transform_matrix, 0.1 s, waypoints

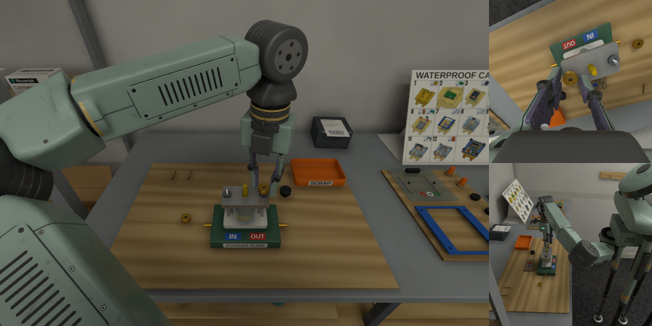R 586 -41 1030, 0 0 -100, 35 94 0, 29. Base. Head 0 39. Camera 242 0 1357, 78 0 -63, 0 -100 0
matrix: -0.937 0.348 0.001 0.586 0.348 0.937 -0.001 -0.041 -0.001 0.000 -1.000 1.030; gripper: 0.029
base: 0.000 0.000 0.000
head: -0.001 0.681

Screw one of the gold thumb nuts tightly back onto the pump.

matrix: -0.816 -0.578 0.001 0.586 -0.578 0.816 -0.001 -0.041 0.000 -0.002 -1.000 1.024
head: -0.007 0.680
